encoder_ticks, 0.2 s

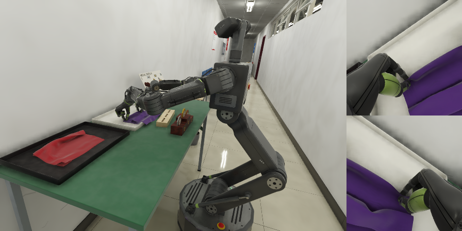R joints 68 10 -73 61 47 -58 46, 642 2 798, -5 14 -99, 99 15 -3, 0, tips 16 40 123, 16 54 124, 7 45 63, -10 42 56, -22 42 51. L joints 65 37 -72 79 49 -59 52, 625 193 799, -2 -15 -99, -100 -7 4, 0, tips 16 -39 124, 17 -55 125, 7 -45 63, -10 -43 56, -22 -42 51. Torso joints 358. Base. Camera -123 1083 1235, 39 -86 -33, -90 -43 6
2822,2167,1214,2738,2579,1392,2577,0,16,40,123,16,54,124,7,45,63,-10,42,56,-22,42,51,2785,2473,1233,2948,2605,1380,2642,0,16,-39,124,17,-55,125,7,-45,63,-10,-43,56,-22,-42,51,358,0,0,2048

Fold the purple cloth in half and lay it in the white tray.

2826,2168,1216,2743,2580,1386,2578,0,16,47,120,18,46,121,6,45,63,-10,43,56,-21,41,52,2789,2475,1234,2953,2607,1374,2643,0,16,-49,120,18,-44,121,7,-45,64,-10,-43,56,-22,-42,51,358,0,0,2048
